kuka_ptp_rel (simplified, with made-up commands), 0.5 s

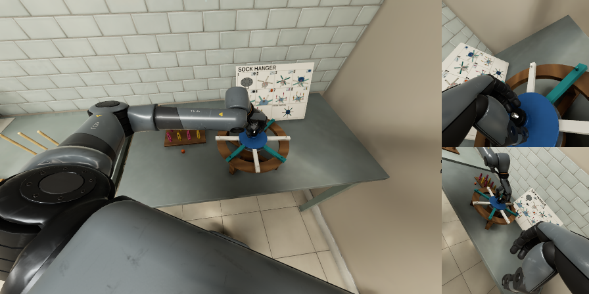R joints 57 129 -56 116 149 -61 -56, 421 -419 1153, 1 0 -100, 62 79 0, 38, tips 17 20 124, 26 74 124, 6 74 124, -13 40 67. L joints 53 52 -65 113 46 -57 41, 571 39 957, -1 0 -100, -82 58 1, 36, tips 17 -20 123, 26 -73 125, 6 -73 124, -13 -40 67. Torso joints 700. Base. Camera 118 26 1445, 55 20 -81, 35 -94 0

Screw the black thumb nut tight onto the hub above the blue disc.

R: PTP_REL {A1 0.07, A2 0.18, A3 0.17, A4 0.23, A5 0.01, A6 -0.02, A7 0.21}
R: GRIP(38.0)
L: PTP_REL {A1 0.89, A2 -14.51, A3 -1.25, A4 -5.39, A5 -16.80, A6 -34.83, A7 46.92}
L: GRIP(35.9)
